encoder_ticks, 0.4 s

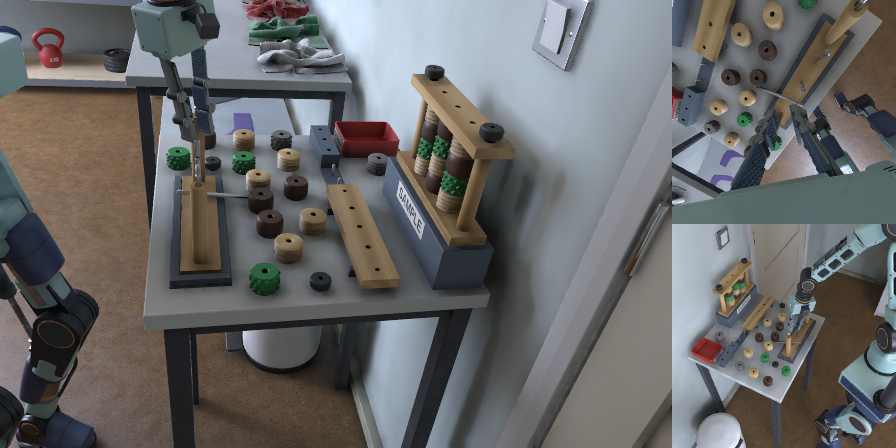R joints 30 24 50 130 -31 30 -116, 410 112 159, 12 8 -99, -35 -93 -12, 24. Torso joints 416. Camera 726 -631 541, -9 82 -57, 98 19 11
2386,2317,2615,3522,1692,2392,726,24,416

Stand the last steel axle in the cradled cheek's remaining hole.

2455,2325,2648,3612,1515,2258,475,24,416
